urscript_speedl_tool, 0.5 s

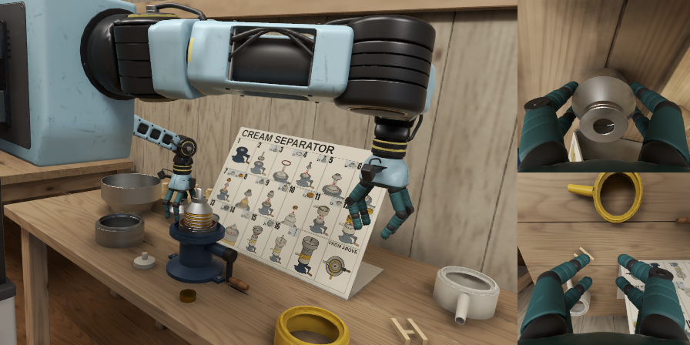R 244 243 700, 0 100 0, -78 -1 62, 37, tips 19 -26 132, 19 27 131, -19 26 131, -19 -25 131. L -222 440 1232, -1 100 0, 39 0 92, 67, tips 19 42 132, 19 -42 132, -19 -43 132, -19 43 132. Base. Camera 473, 2 22 97, 100 -9 0

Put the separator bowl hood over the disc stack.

speedl(in_tool([0.000, 0.000, 0.000, 0.00, 0.00, 0.00]), a=5) # right
rq_move(171) # right
set_thumb([0.000, 0.000, 0.000]) # right
set_index([0.000, 0.000, 0.000]) # right
set_middle([0.000, 0.000, 0.000]) # right
set_ring([0.000, 0.000, 0.000]) # right
speedl(in_tool([-0.012, -0.013, -0.058, 0.00, -0.01, 0.02]), a=5) # left
rq_move(141) # left
set_thumb([0.001, -0.016, -0.003]) # left
set_index([0.000, 0.021, -0.007]) # left
set_middle([0.000, 0.021, -0.006]) # left
set_ring([0.000, -0.022, -0.006]) # left
set_base([0.000, 0.000, 0.000])
